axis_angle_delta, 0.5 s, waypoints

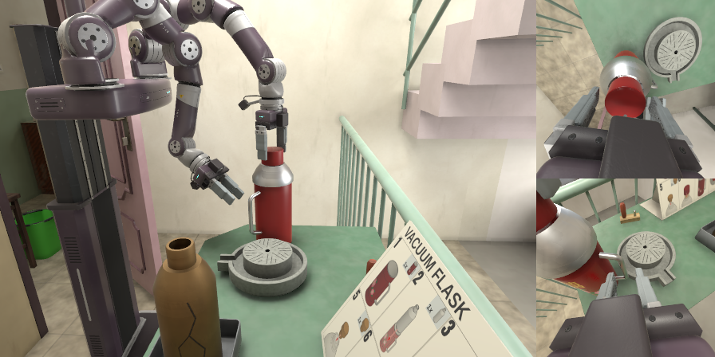R 377 -131 175, 73 -37 -58, -44 -90 1, 36. L 487 -72 291, -1 0 -100, -53 -85 0, 90. Base. Camera 520 -1014 539, -5 94 -33, 100 4 -2

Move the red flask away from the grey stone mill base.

right position: 0.0 0.0 0.0
left position: -1.5 4.3 5.9; rotation: -0.03 -0.04 1.00 3.8
